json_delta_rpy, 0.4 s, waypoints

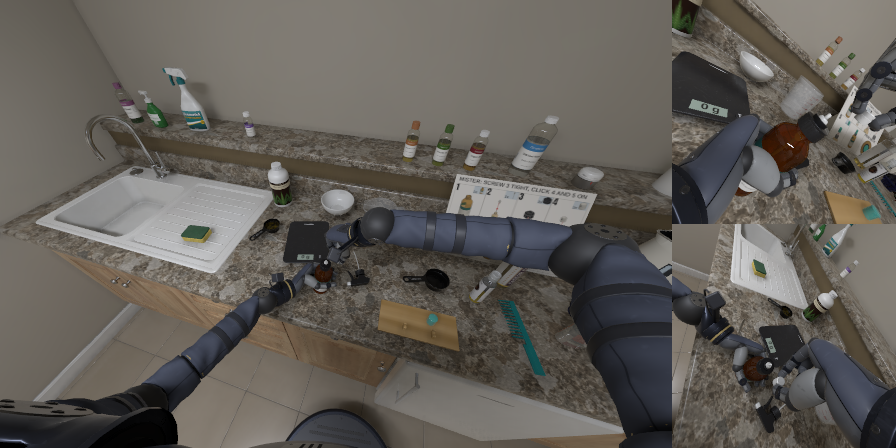R 507 58 1106, 0 0 -100, 66 76 -1, 3, tips 15 33 124, 16 58 125, 7 45 62, -10 43 56, -22 42 51. L 521 75 978, 10 -96 -26, -99 -11 2, 19, tips 15 -21 123, 21 -59 125, 4 -52 124, -12 -60 121, -28 -74 109. Base. Head 8 45. Camera 130 11 1617, 70 10 -71, 14 -99 0

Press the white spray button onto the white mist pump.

{"right": {"position": {"x": 8.7, "y": 44.9, "z": -5.9}, "rotation": {"roll": 0.4, "pitch": -0.1, "yaw": 10.2}, "grip": 0.00, "thumb": {"thumb_x": 1.0, "thumb_y": 10.1, "thumb_z": -3.5}, "index": {"index_x": 1.0, "index_y": -9.3, "index_z": -3.2}, "middle": {"middle_x": 0.0, "middle_y": 0.0, "middle_z": -0.1}, "ring": {"ring_x": -0.3, "ring_y": 0.4, "ring_z": -0.2}, "little": {"little_x": 0.3, "little_y": 0.0, "little_z": 0.0}}, "left": {"position": {"x": -0.1, "y": -0.3, "z": -1.5}, "rotation": {"roll": 0.0, "pitch": 0.1, "yaw": 0.0}, "grip": 0.04, "thumb": {"thumb_x": -0.5, "thumb_y": -9.5, "thumb_z": -0.9}, "index": {"index_x": -0.5, "index_y": 8.2, "index_z": -2.2}, "middle": {"middle_x": 0.0, "middle_y": 0.3, "middle_z": -0.1}, "little": {"little_x": -0.2, "little_y": 0.3, "little_z": 0.0}}, "head": {"pan": -0.1, "tilt": 0.0}}
